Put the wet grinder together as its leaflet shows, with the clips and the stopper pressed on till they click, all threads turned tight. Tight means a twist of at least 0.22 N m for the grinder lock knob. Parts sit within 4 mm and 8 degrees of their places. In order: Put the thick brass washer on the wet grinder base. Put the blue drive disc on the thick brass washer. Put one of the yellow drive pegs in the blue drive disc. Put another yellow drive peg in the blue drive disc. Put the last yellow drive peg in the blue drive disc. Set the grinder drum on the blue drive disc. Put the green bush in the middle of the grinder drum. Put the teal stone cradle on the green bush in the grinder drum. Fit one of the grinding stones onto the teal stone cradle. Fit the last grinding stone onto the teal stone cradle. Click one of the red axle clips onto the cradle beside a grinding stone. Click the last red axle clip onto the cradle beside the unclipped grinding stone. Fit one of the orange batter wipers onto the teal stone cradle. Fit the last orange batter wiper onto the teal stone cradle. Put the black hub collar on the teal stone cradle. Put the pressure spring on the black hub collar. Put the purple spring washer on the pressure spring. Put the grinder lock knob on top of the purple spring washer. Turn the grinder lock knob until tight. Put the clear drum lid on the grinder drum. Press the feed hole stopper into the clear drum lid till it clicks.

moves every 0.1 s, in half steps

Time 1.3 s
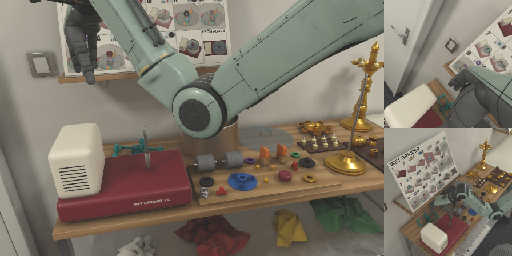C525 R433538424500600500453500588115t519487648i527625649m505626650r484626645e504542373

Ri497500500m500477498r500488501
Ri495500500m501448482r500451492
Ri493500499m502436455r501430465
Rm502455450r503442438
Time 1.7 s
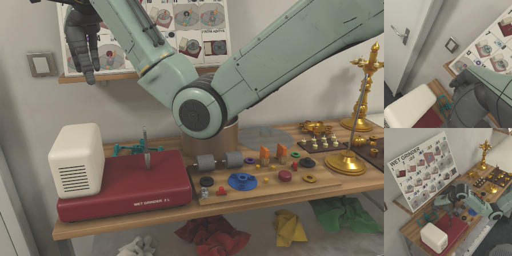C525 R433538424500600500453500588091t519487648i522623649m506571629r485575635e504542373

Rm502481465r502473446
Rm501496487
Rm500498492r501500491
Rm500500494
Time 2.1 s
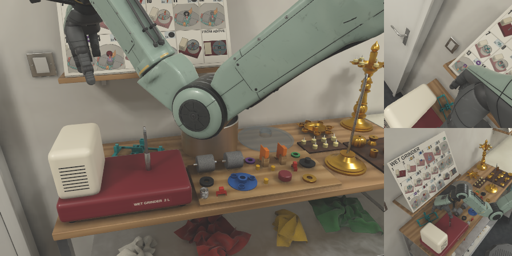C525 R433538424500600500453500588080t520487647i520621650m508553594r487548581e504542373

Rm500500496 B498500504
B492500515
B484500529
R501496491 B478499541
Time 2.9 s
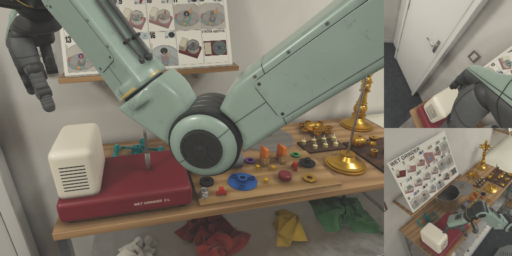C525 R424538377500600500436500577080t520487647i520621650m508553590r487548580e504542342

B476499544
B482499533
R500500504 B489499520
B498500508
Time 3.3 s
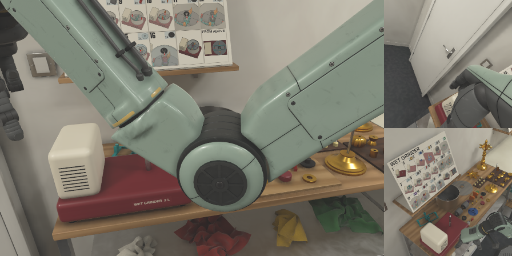C525 R423537353500600501428500569081t520487647i520621650m508553590r487548580e507542327

R498502511 B510500510
B522500523
R493506503 B534501538
R492506498 B542501548
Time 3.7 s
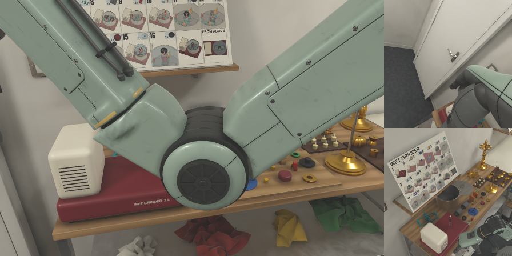C525 R414537348499600500423500564081t520487647i520621650m508553590r487548580e499543327

B545502552
B543502551
B537501542
B527501529
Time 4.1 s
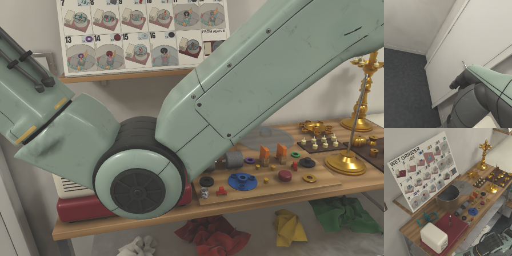C525 R393538333500600500415500552081t520487647i520621650m508553590r487548580e482542324

B514500517
R507496500
R507494500
hold
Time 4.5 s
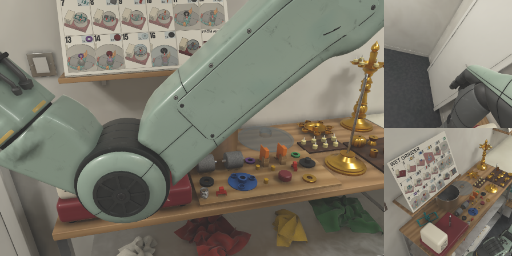C525 R391538329500600500413500549081t520487647i520621650m508553590r487548580e478542323

hold
hold
hold
hold
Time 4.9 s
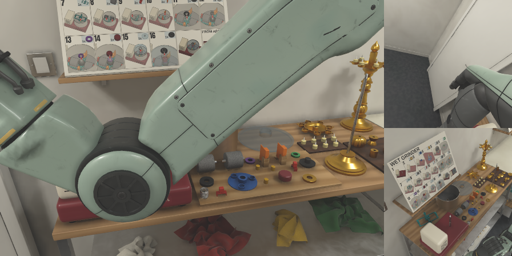C525 R390538329500600500413500550081t520487647i520621650m508553590r487548580e478542324

hold
R518506520499502502500t500502500i500499500
R534516544499506502500t500505501i500495500
R551524563498510503500t500508501i500493500
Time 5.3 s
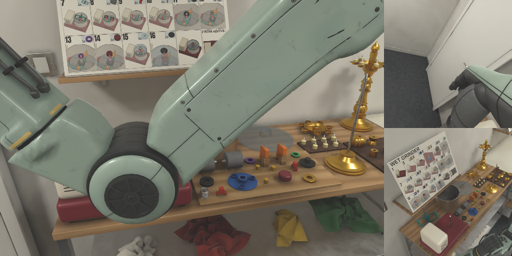C525 R394539334499600500414499551075t520490648i520615651m508553590r487548580e481546326

R562526572498510503500t500510501i500494499
R570528574498512503500t500511500
R571528573498514503500t500510500i500495499
R572530571499514502500t500510500i500493500
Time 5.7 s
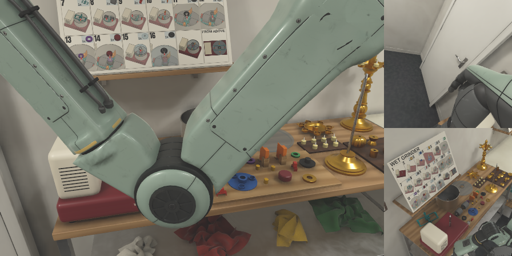C525 R409545350495600498419497559058t520503649i520608650m508553590r487548580e493556334

R573532569499514502500t500509498i500491495
R575534566499516502500t500510492i500490490
R578534565500516500500t501511485i501491485
R580534562498516499500t502510482i501496491
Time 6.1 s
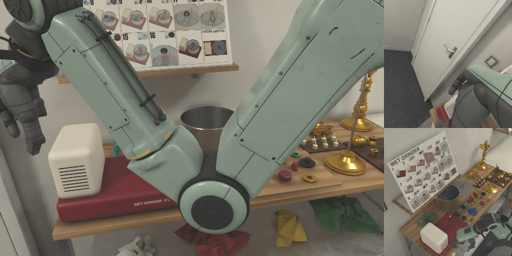C525 R426553365493600497427496568037t520517641i520594640m508553590r487548580e508564339

R580536557498518499500t501505490i501497492
R579536554498520499500t501502494i501497494
R582538554498520499500t500501498
R584538550498520499500
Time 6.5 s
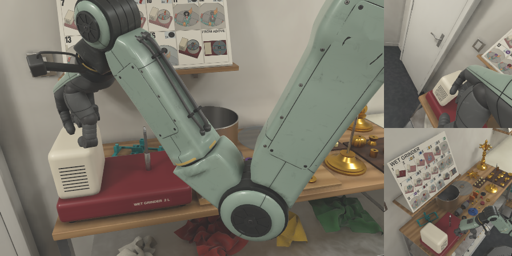C525 R444561377492600496437498578029t522523629i522590630m508553590r487548580e524570341

R585538549498520499500
R587538545498520499500
R586538542498522499500
R588540541498522496500
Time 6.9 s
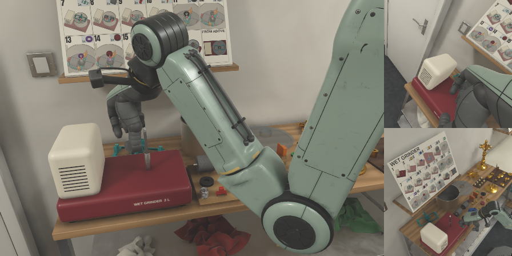C525 R463569388491599495451500587029t522523629i522590630m508553590r487548580e540574337

R589540539498522496500
R589540539497522498500
R589540539497522498500
R590540537498524496500
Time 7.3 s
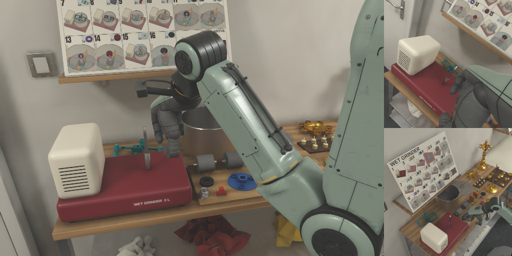C525 R483578396491599493466503594029t522523629i522590630m508553590r487548580e554575330

R590540537499524497500
R589540539498522499500
R589540539497522498500
R590542540497522498500
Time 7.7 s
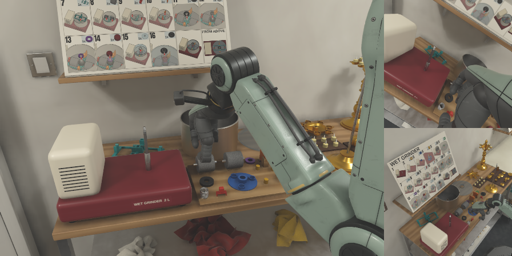C525 R503587405490599492483506598029t522523629i522590630m508553590r487548580e560574321

R590542540498522499500
R590540540498524499500
R590540540498524499500
R589540539498522499500
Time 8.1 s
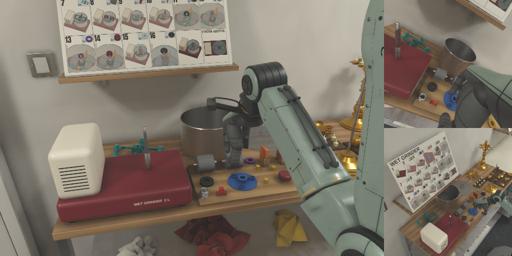C525 R524596413488599491500509600029t522523629i522590630m508553590r487548580e558574314

R590542537498524499500
R591542538500524500500
R591540538501524498500
R592540537503524499500
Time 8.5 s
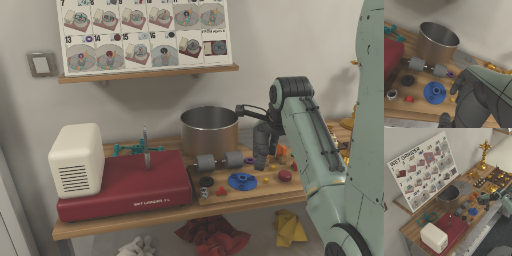C525 R544605421485599492518511598029t522523629i522590630m508553590r487548580e553574314

R592542534503524499500
R593542532504526500500
R594540530506526501500
R595540529509528501500
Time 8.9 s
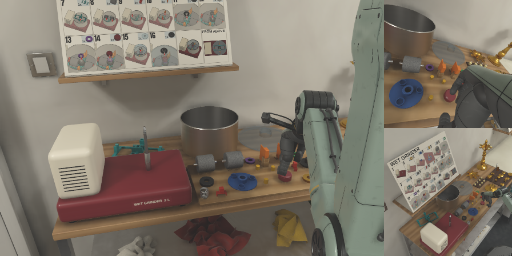C525 R564614428482598498536509593029t522523629i522590630m508553590r487548580e550574318

R594542526512528500500
R592542522513528498500
R586540519514528499500
R571532514513522498500
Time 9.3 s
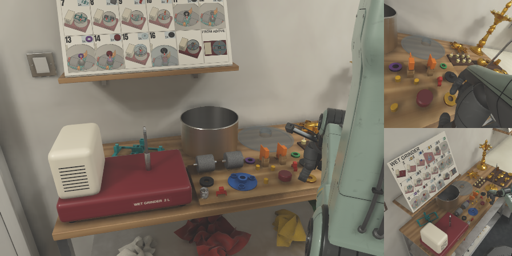C525 R584623434481598510555502583029t522523629i522590630m508553590r487548580e549575321

R552522510511516497500
R527512505507510497500
R508504502
hold
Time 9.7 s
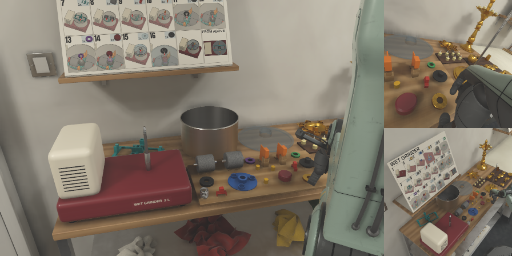C525 R592627435483597516562498579029t522523629i522590630m508553590r487548580e549575322

R499500502501500498500
hold
hold
R495508520
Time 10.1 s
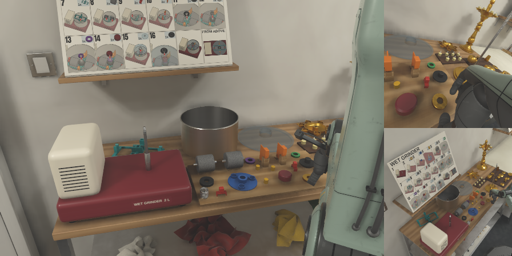C525 R592627435483597517562497579029t522523629i522590630m508553590r487548580e549575322

R492516537
R494522534
R498524520
R499516506
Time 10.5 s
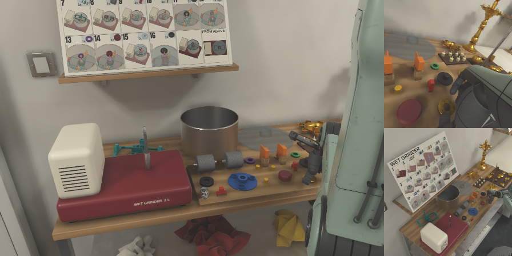C525 R590631442483597516562497579029t522523629i522590630m508553590r487548580e551575326

hold
hold
hold
hold
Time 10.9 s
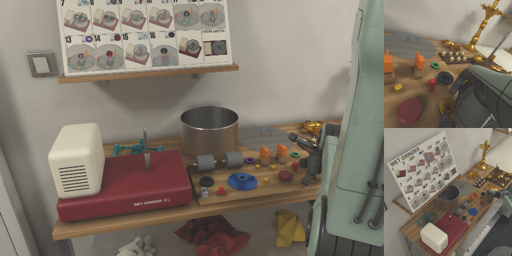C525 R590632442483597517562497579029t522523629i522590630m508553590r487548580e551575326

R500504500
R498508499
R498512499
R500512500
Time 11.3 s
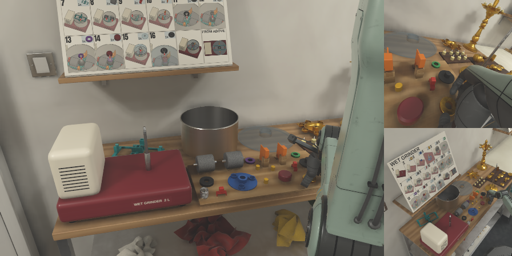C525 R590634441483597517562497579029t522523629i522590630m508553590r487548580e551575326

R502510501
R500510500
R500500500
hold
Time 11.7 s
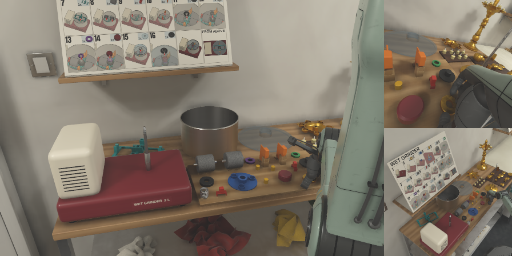C525 R590635442483597517562497579029t522523628i522590630m508553590r487548580e551575327

hold
hold
hold
hold
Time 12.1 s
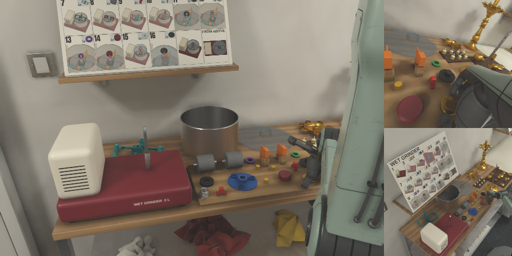C525 R590635442483597517562497579029t522523628i522590630m508553590r487548580e551575327

hold
R500502500t500501500i500499500
Rt500504500i500495500
hold
Rt500505500i500495500
Ri500495500
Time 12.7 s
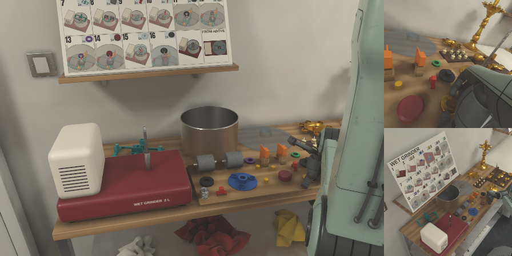C525 R590635442483597517562497579022t522527628i522584630m508553590r487548580e551575327

Rt500503500
Rt500500499i500499500m500500499
Rt500503499i500497498m500500497r500500497
Rt501506498i501494497m500500496r500500496
Rm500500496
Rt500507499i501492498m500500496r500500496
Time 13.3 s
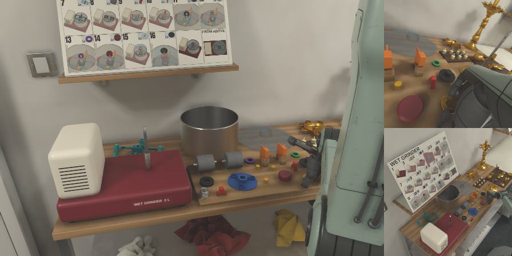C525 R590635442483597517562497579021t523528628i523583630m508553586r487548576e551575327

Rt500504499i501494498m500500496
Ri501495499m500500496r500500497
Ri501494498m500500496r500501497
Ri501495499m500500496r500501497
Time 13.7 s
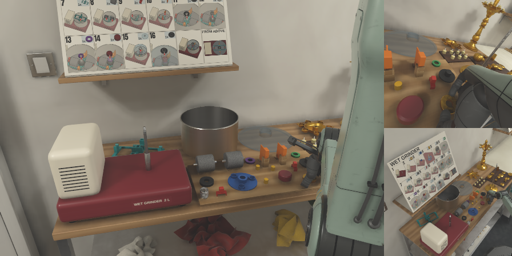C525 R590635442483597517562497579021t523528628i523583630m508553581r487549572e551575327

Ri501494498m500500497r500501497
R498498499m500501497r500501497
R498492499
R493474500500498500500t499502499i500496499r499502499
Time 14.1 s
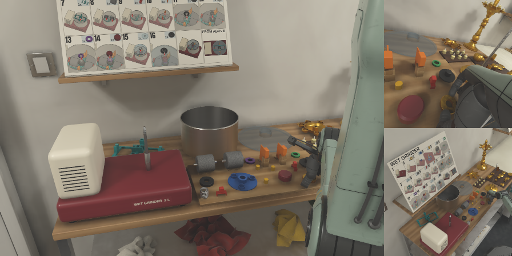C525 R590634441483597517562497579021t523528629i523583630m508554577r487550568e551575326

R481454500
R451448496502494501500m500500501r500500501
R424450494502490501500t500503499i501495499
R409450492502490501500i501494498
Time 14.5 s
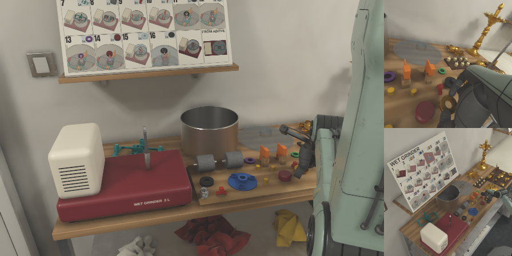C525 R580624441482597517558497581021t522528629i523583631m508554577r486551569e550575322

R405450495502488504500t500504499m500500499r500501499
R406452497502486504500t500505498i501493497
R407450500502486504500t500506497
R404450501501484505500t500507497i501492497
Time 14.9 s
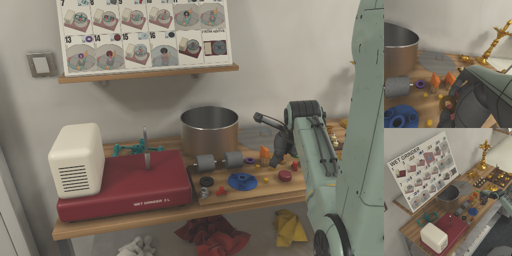C525 R559612440480596517550495586021t523528629i523583630m508554576r486552568e552574317

R404450501501482505500
R405450504501482505500
R405452504501482505500
R405450506501482505500
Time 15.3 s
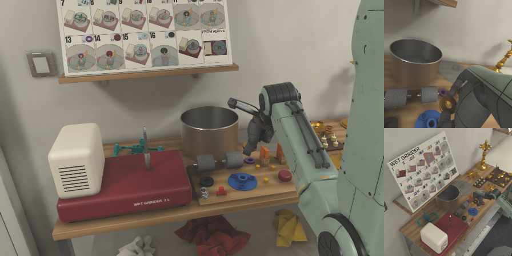C525 R537601440475596515539495592021t523528629i523583630m508554576r486552568e554575320

R404450508501480505500
R403452507501480505500
R402452504501482505500
R402456504499482506500
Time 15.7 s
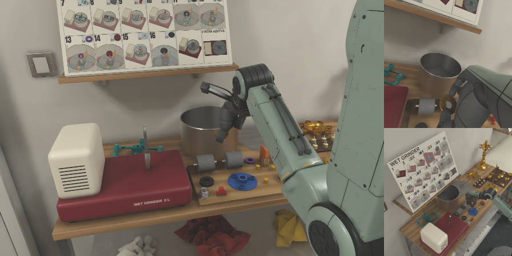C525 R516591441471595513526495596021t523528629i523583630m508554576r486552568e554575329

R401460502499480506500
R398464499500482504500
R397470497500484504500
R395474493500484504500
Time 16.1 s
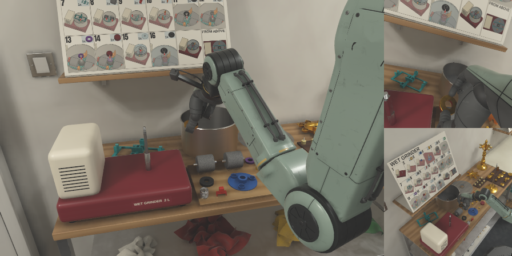C525 R493583441467594508514496599021t523528629i523583630m508554576r486552568e548575340

R394478490500482504500
R396484487499484502500
R402490485499486502500
R421496488499490502500
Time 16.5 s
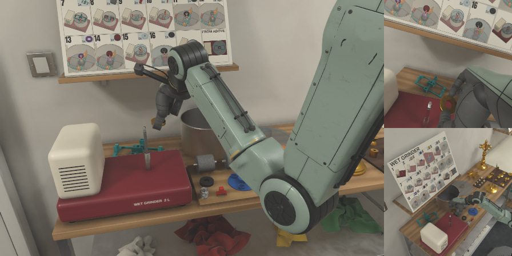C525 R470579438465594504502496600021t523528629i523583630m508554576r486552568e540573347

R443500489499492502500
R471500494
hold
hold
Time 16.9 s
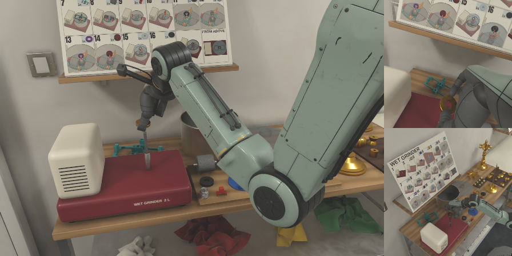C525 R462579436465594502498497600021t523528629i523583630m508554576r486552568e536572349

hold
R502514501
R503530502
R503538502
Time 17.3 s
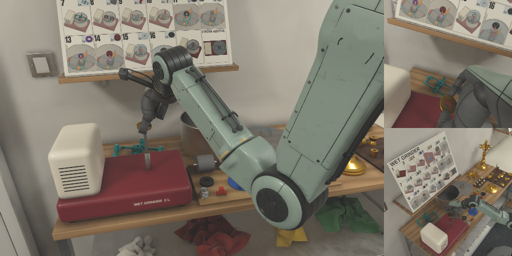C525 R463583436465593502498497600021t523528629i523583630m508554576r486552568e538572348

R502540501
R501548498
R501556498
R501562498
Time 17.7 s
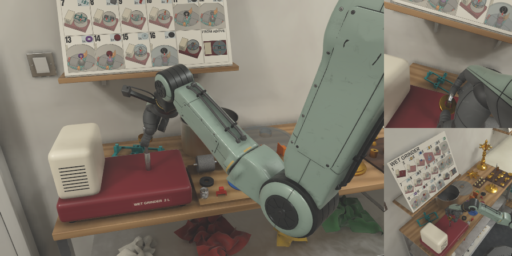C525 R463593437464593502498497600021t523529629i523583630m508554576r486552568e541573345

R501560498
R501560498
R501560498
R501560498
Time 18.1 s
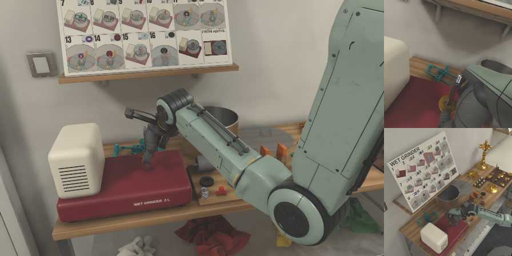C525 R463607436464593502498497600020t522529629i523583631m508554576r486552568e543574342

R500556500
R500544500
R501528498
R501514498
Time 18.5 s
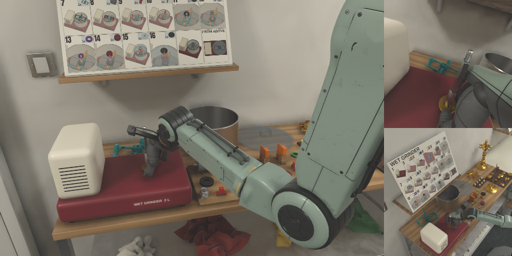C525 R463617436464593502498497600020t522529629i523583631m508554576r486552568e544574340

Rt500505498i501493498
Rt500504498i501494498
Rt499502499i500496499
Rt499501499i500497499
R500502500t500501500i500499500
